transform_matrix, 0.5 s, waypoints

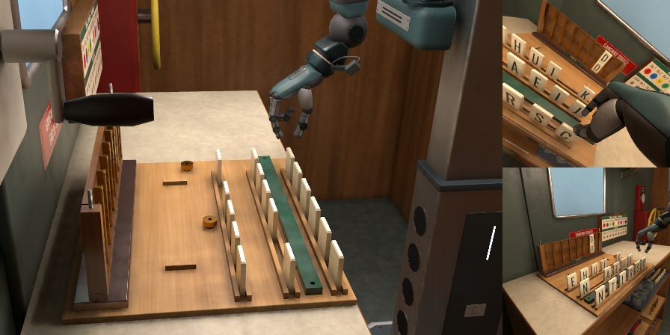R -7 406 121, -12 1 -99, 5 100 1, 11, tips 16 29 124, 15 65 126, 7 44 74. Base. Camera -1145 669 597, 89 -15 -43, -15 -99 3
matrix: -0.991 0.048 -0.122 -0.007 0.046 0.999 0.015 0.406 0.123 0.009 -0.992 0.121; gripper: 0.011; thumb: 0.016 0.029 0.124; index: 0.015 0.065 0.126; middle: 0.007 0.044 0.074
base: 0.000 0.000 0.000

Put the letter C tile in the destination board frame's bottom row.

matrix: -0.992 0.048 -0.121 -0.008 0.047 0.999 0.011 0.401 0.121 0.005 -0.993 0.119; gripper: 0.010; thumb: 0.016 0.028 0.124; index: 0.015 0.066 0.125; middle: 0.006 0.044 0.074
